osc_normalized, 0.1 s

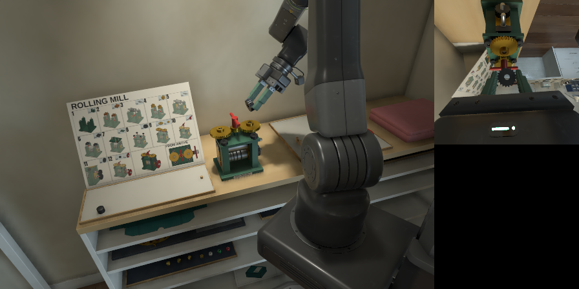R 412 -165 238, 28 64 -71, -92 40 -1, 39. Camera -110 457 629, 63 -55 -55, -70 -71 -9

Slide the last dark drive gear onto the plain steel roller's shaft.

[-0.048, -0.090, -0.116, 0.065, -0.037, -0.031, 1.00]
